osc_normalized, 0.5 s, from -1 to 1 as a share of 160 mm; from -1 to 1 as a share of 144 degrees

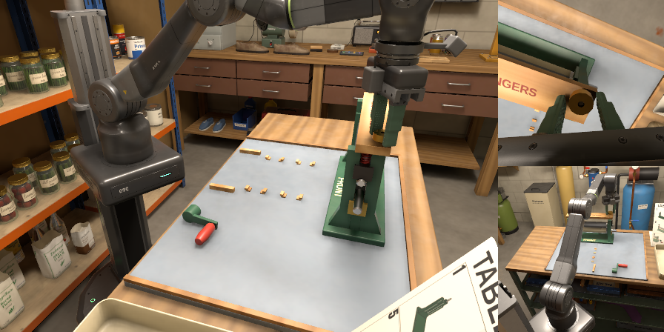R 747 215 235, 0 1 -100, 84 -54 0, 41. Base. Camera 1025 -314 468, -68 56 -47, 64 77 -1

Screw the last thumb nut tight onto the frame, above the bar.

[0.005, -0.002, 0.000, -0.001, 0.000, 0.420, 0.25, 0.000, 0.000, 0.000]
